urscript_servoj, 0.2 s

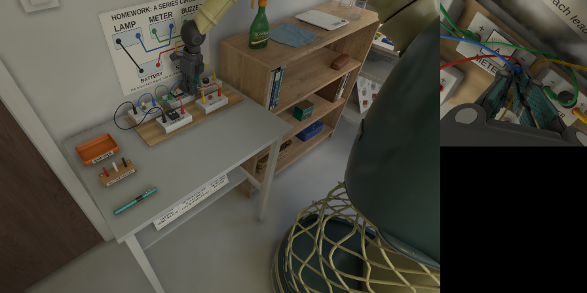R joints 129 23 25 100 -59 -40 54, 805 -207 60, 15 -1 -99, -14 -99 -1, 11. Torso joints 523. Base. Camera 344 580 647, 27 -64 -72, -92 -38 0
servoj([2.2428, 0.3948, 0.4333, 1.7405, -1.0312, -0.6907, 0.9378])
rq_move(230)
set_torso([0.523])
set_base([0.000, 0.000, 0.0000])

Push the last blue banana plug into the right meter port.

servoj([2.2418, 0.3953, 0.4337, 1.7394, -1.0303, -0.6915, 0.9368])
rq_move(196)
set_base([0.000, 0.000, -0.0003])
